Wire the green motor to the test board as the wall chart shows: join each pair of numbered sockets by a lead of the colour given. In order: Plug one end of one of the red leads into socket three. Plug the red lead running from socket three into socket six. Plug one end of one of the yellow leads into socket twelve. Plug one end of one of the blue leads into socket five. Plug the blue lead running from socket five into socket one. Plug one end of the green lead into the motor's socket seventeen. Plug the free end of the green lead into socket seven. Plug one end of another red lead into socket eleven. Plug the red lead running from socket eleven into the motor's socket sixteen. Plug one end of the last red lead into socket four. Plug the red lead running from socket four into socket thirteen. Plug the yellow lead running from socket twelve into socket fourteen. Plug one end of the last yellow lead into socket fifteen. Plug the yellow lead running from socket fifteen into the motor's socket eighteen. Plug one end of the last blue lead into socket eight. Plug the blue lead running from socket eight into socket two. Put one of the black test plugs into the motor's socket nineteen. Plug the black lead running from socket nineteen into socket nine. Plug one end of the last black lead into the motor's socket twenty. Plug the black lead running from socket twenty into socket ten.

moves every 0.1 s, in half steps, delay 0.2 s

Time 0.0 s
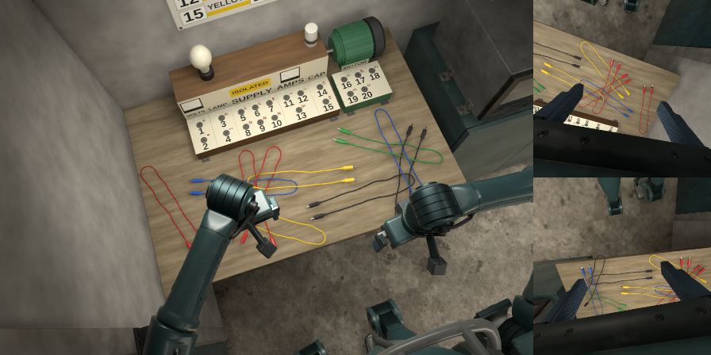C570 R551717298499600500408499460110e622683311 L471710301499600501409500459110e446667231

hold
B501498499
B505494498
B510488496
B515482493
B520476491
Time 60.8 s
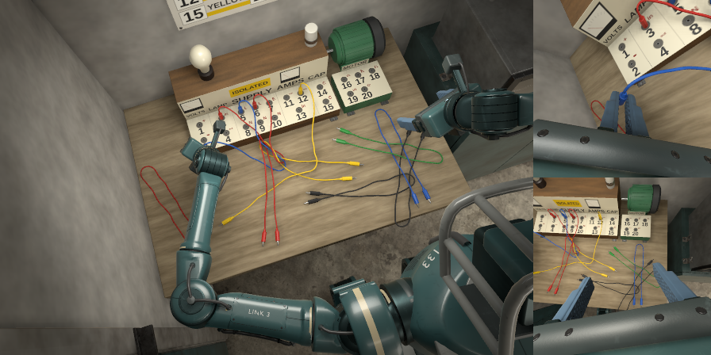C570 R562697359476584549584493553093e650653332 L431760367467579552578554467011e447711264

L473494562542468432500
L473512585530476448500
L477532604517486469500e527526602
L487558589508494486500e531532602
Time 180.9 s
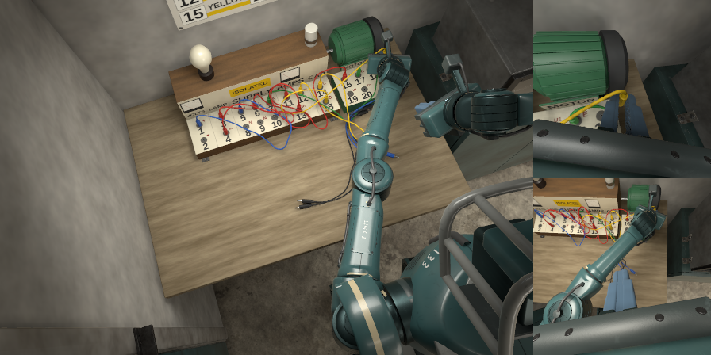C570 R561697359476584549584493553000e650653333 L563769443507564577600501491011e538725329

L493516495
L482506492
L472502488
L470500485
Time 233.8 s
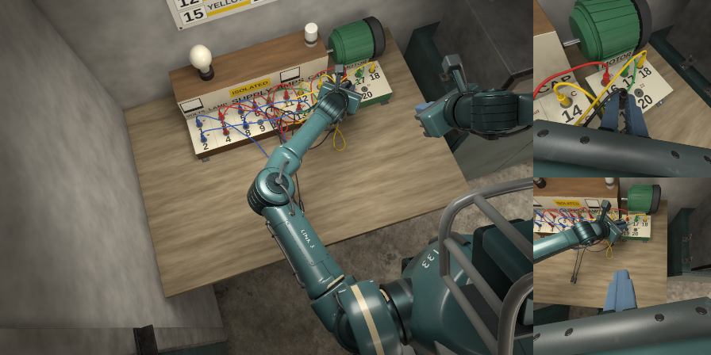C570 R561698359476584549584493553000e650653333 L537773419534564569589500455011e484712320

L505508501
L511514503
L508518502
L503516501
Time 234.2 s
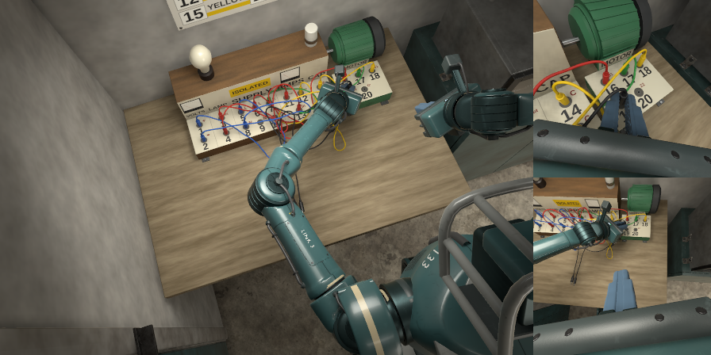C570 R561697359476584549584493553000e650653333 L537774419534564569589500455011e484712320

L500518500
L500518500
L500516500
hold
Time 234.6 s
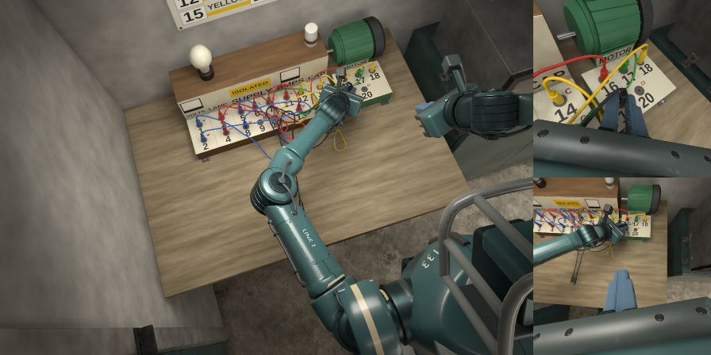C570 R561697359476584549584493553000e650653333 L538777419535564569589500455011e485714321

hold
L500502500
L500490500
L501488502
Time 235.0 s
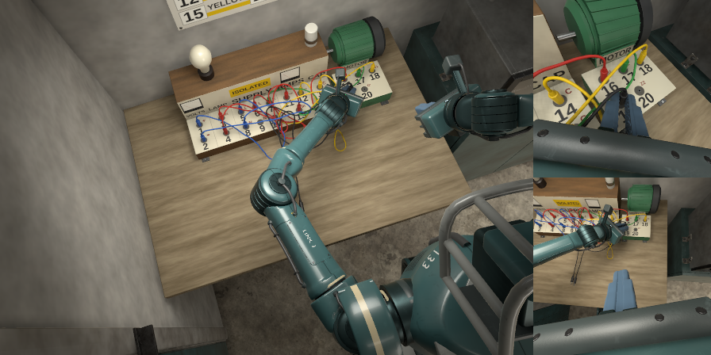C570 R561697358476584549584493553000e650653333 L538777419535563569589500455011e485714321

L502492503
L504502502
L502510503
L501516502
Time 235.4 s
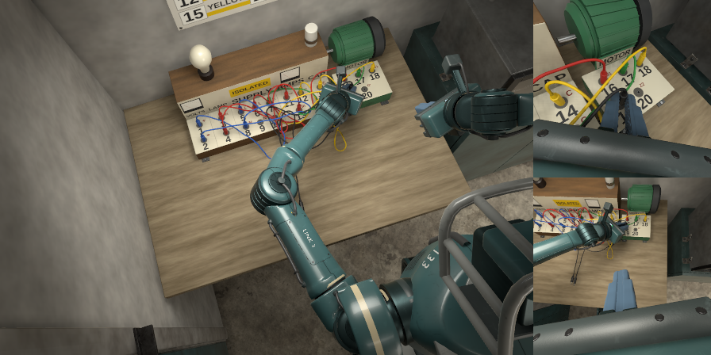C570 R561697359476584549584493553000e650653333 L538776420534564569589500455011e485714321

L500518500
L499512498
L499510498
hold
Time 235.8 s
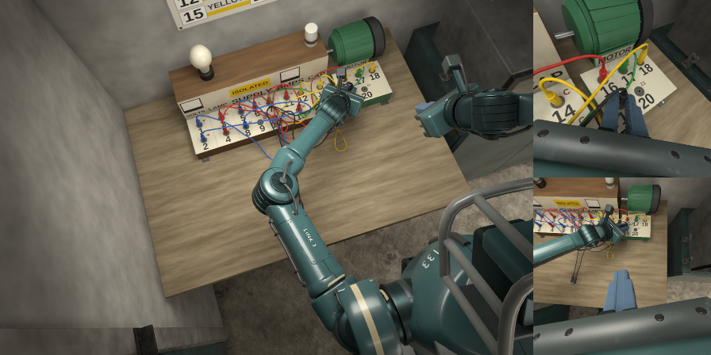C570 R561697359476584549584493553000e650653333 L538778420535564569589500455011e486715321

hold
L499516498497500502500
L498526497494500501500
L498532497492500502500
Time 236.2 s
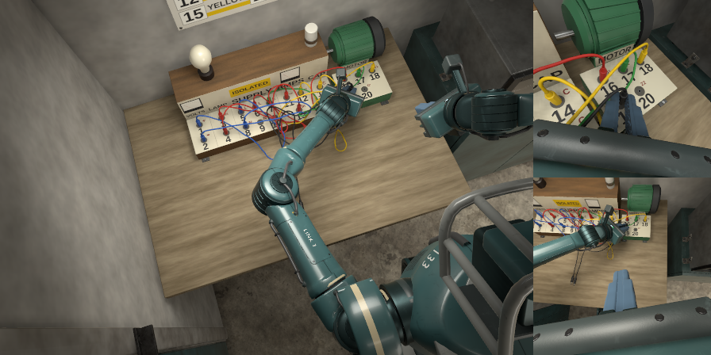C570 R561697359476584549584493553000e650653333 L538778420535563569589500455011e486715321

L497538495
L496538493497500502500
L496538493498498501500e504506502
L498530497490498506500e513498506
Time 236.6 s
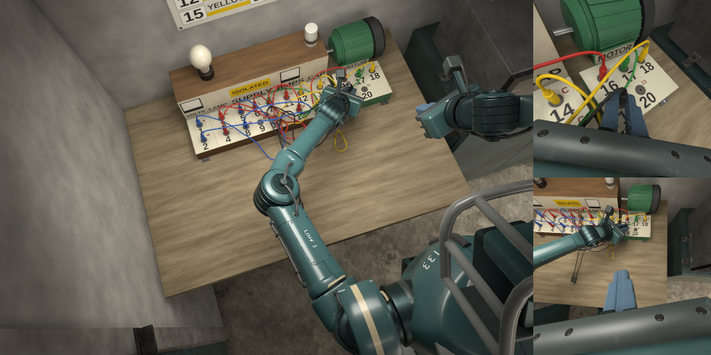C570 R562697358476584549584493553000e650653333 L538779420535563569589499455011e486717321

L499528498480500509500e522496510
L498528497485500506500e518500511
L498526497497500502500e503506501
L499512498503500501500e496502498
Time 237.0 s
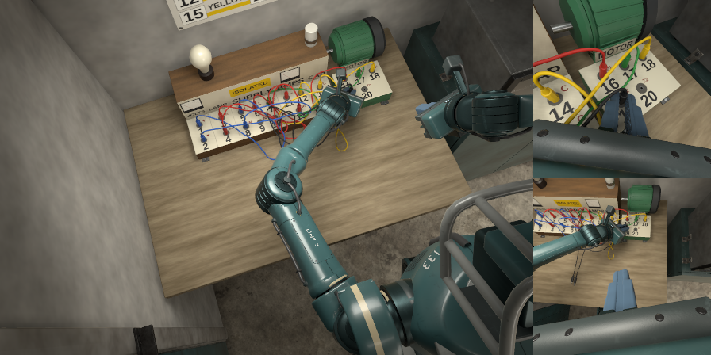C570 R562697358476584549584493553000e650653333 L538780420534566567589499455011e488716322

L498498501504500500500e494494497
L499496503e502492499
hold
hold
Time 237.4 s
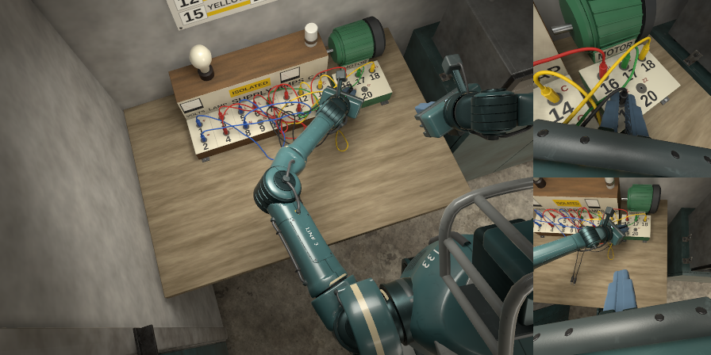C570 R562698359476584549584493553000e650653333 L538781420535564569589500455011e487715322

hold
hold
L500498500500500500510
L500502500500500500513
hold
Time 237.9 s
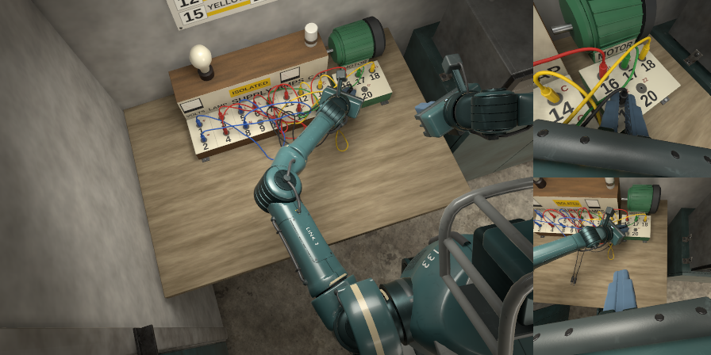C570 R561697359476584549584493553000e650653333 L538780420534564568589500455011e487714322

L497502499
L494490490
L486476476
L477450456498500501500
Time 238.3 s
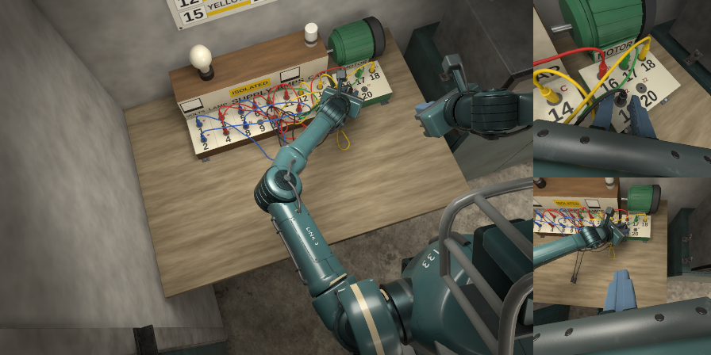C570 R561697359476584549584493553000e650653333 L538781420534564568589500455023e487714322

L469426442495500503505
L468410437490500506500
L474410443485502506500
L484430461489502504500e479448468
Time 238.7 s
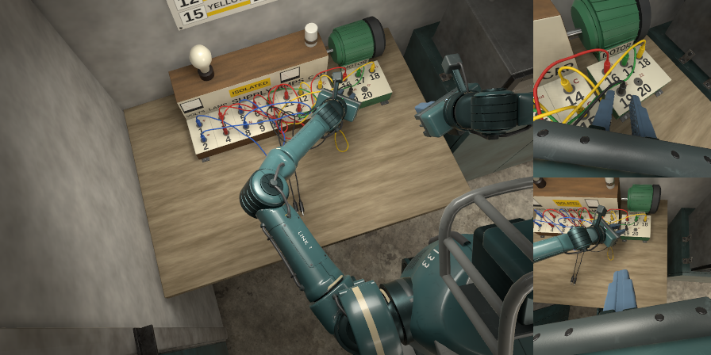C570 R561698359476584549584493553000e650653333 L534771412533566568589500455028e479705316

L490454475e488468479
L496480489497500502500
L498492497
hold
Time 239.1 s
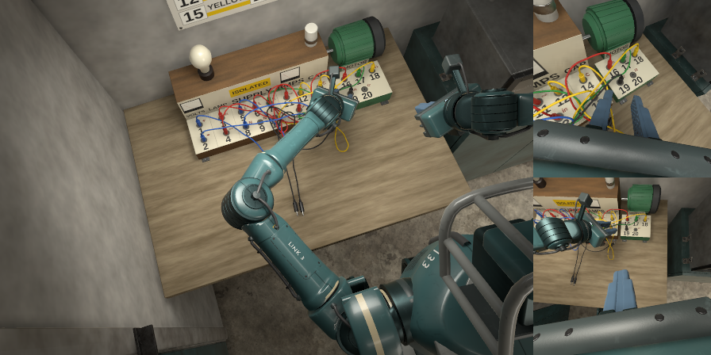C570 R562698359476584549584493553000e650653333 L530756403532571563589500455029e473694309

hold
L496510493497496495500
L491520484493488488500
L488526479485472474500
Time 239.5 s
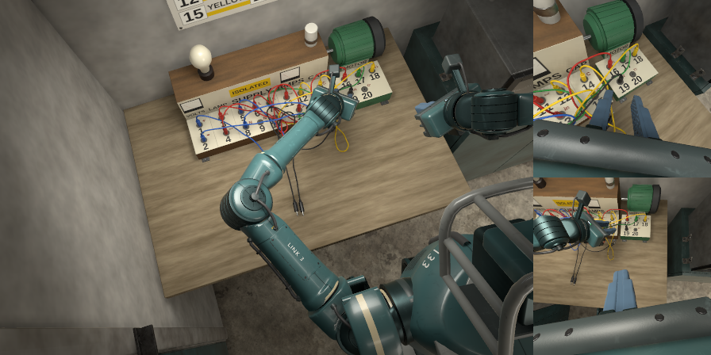C570 R561697359476584549584493553000e650653333 L530755402531572562589500455029e473693308

L490524478478458462500
L490524478470446453500
L491522480468442449500
L493520481467440447500
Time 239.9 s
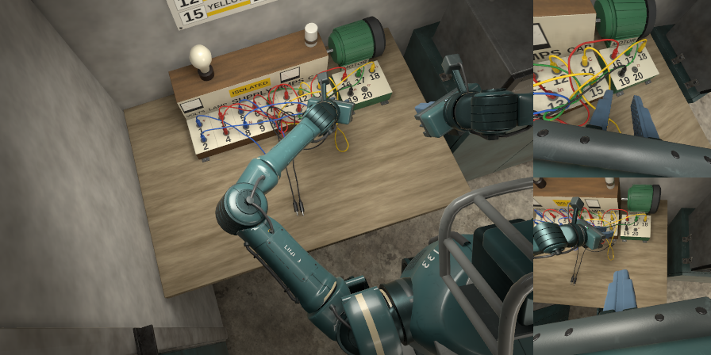C570 R561697359476584549584493553000e650653333 L528759399532572561594480473029e470695306

L494518482464438447500e492506493
L494518485464438447500e494502494
L492518486465438448500
L490518487464438449500
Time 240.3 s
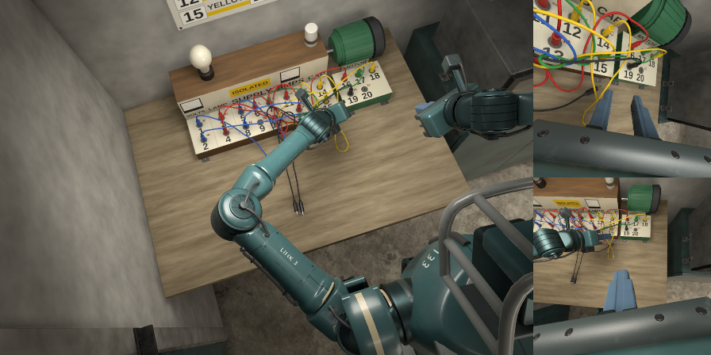C570 R561697359476584549584493553000e650653333 L526763395534573559584448515029e468697304

L491520489464438449500
L492522491462438450500
L492522491462438450500
L489522493463436452500
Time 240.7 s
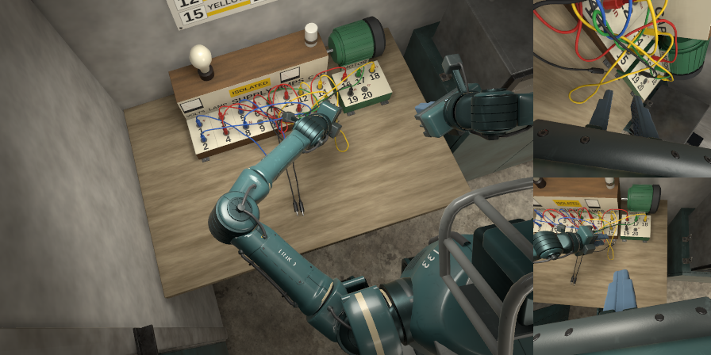C570 R561698359476584549584493553000e650653333 L524767392536574556543433561029e466698303

L488524495461436453500
L491524496461438453500
L490526494461438453500
L488530495462436455500
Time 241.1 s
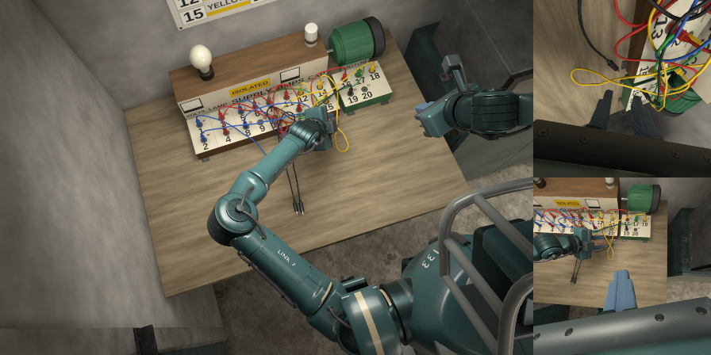C570 R561697359476584549584493553000e650653333 L522772390538575554486447584029e466700303

L488538495463440459500
L490552494473456469500
L491566492483474482500
L493556492493490492500
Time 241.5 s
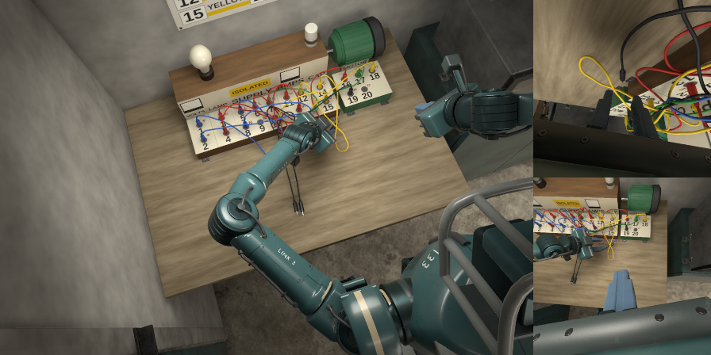C570 R561697359476584549584493553000e650653333 L520779389541576550432489572029e466702304

L498536497
L500516500
L500506500500500500500
hold
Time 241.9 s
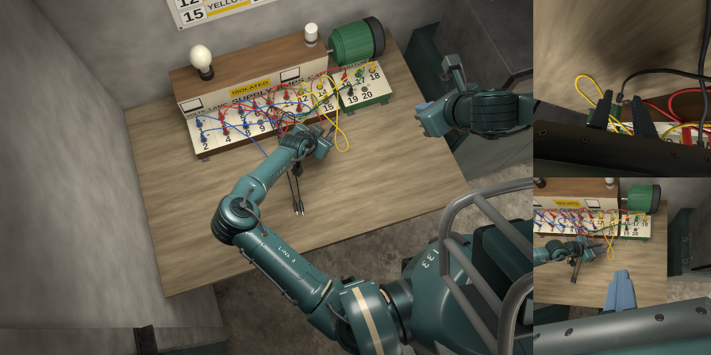C570 R561698359476584549584493553000e650653333 L518790388541577549423500564029e466708305

hold
L498504501500500500494
L499510505501500502500
L513512522
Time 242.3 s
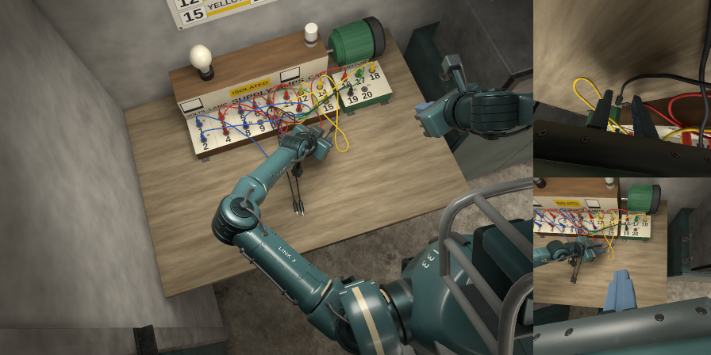C570 R561698359476584549584493553000e650653333 L518791388541577549423500564029e466709305

L529512539
L535512540
L527512531
L514506517500500500500
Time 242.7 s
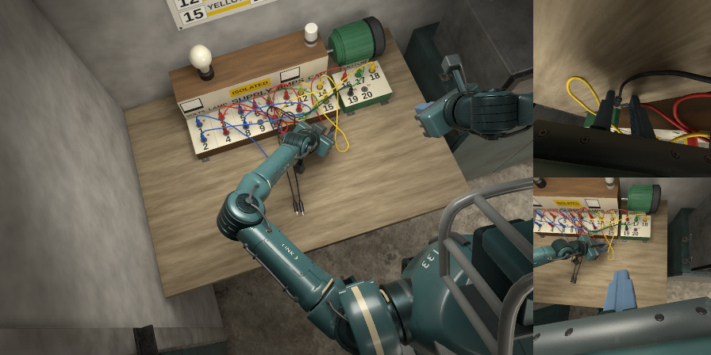C570 R561697359476584549584493553000e650653333 L521793392541577550423500564023e469711309

L508508509
L506508506500500500478
hold
L505508501499502498500
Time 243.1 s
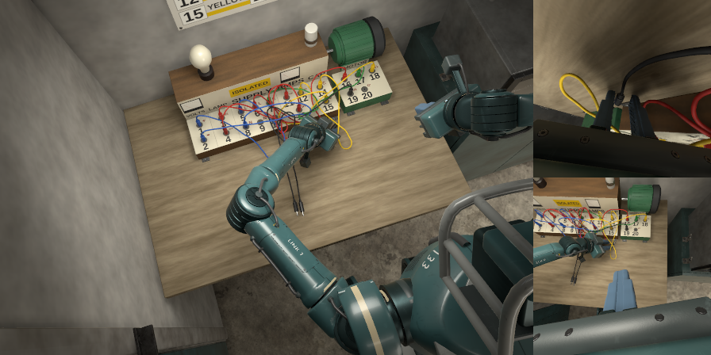C570 R561697358476584549584493553000e650653333 L524794396540577550423499564022e473713312

hold
hold
hold
hold
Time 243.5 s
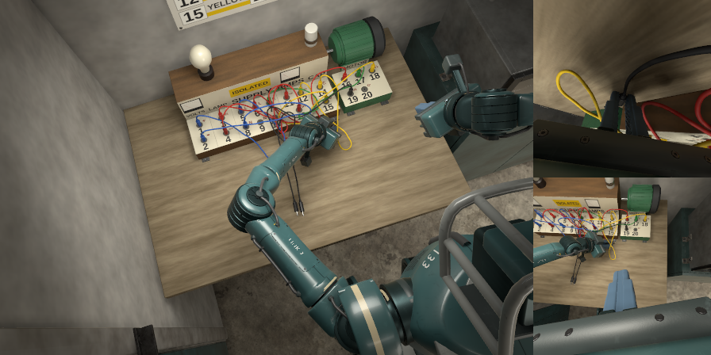C570 R562698359476584549584493553000e650653333 L525794397541576550423499564011e473714312

hold
L491500489
L480488477500500500500
L459466457502502503500
L445446444507506508500
L442440448519522524500
